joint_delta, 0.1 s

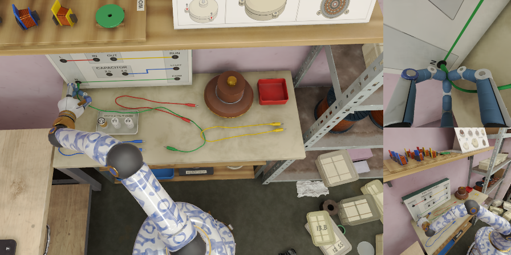R joints -26 49 27 81 73 -57 116, 687 354 55, 91 -9 -41, -41 3 -91, 5, tips 0 -11 131, 9 5 132, -9 5 131. Torso joints 477. Base. Camera 55 -16 1129, 36 -4 -93, -13 -99 -1

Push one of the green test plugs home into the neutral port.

R501502500496501502497496t500509495i488493491m511494491 B500500500
